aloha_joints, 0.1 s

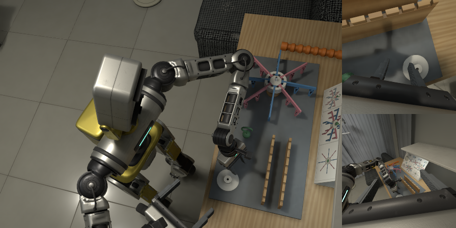R joints 71 49 -18 115 -64 74 -12, 374 -117 512, 23 93 -29, 97 -21 10, 110. L joints 72 48 -98 125 -134 72 71, 395 136 58, 36 -9 -93, -24 -97 0, 51. Torso joints 465. Base. Camera 543 -226 1443, -33 28 -90, 85 50 -16
[1.253, 0.836, -1.707, 2.184, -2.330, 1.255, 1.243, 0.46, 1.231, 0.856, -0.315, 2.005, -1.122, 1.289, -0.212, 1.00, 0.465, 0.000, 0.000, 0.000]

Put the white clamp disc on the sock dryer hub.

[1.254, 0.836, -1.707, 2.185, -2.330, 1.255, 1.243, 0.46, 1.231, 0.856, -0.315, 2.005, -1.122, 1.289, -0.213, 1.00, 0.465, 0.000, 0.000, 0.000]
